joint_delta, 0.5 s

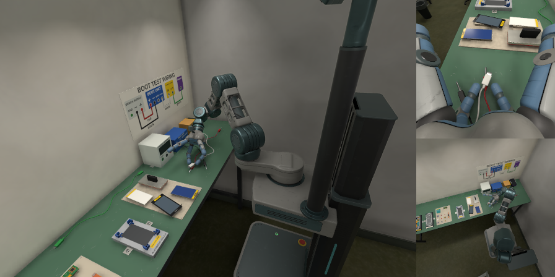R joints -7 46 37 110 -68 57 49, 500 56 43, -14 77 -63, 76 -32 -57, 137, tips 0 -126 136, 126 0 136, 0 30 158, -30 0 158. Torso joints 539. Base. Camera 6 752 635, 42 -76 -49, -89 -44 -9

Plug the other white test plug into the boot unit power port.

R469563417582575463469501t500500500i500500500m500500500r500500500 B500500500
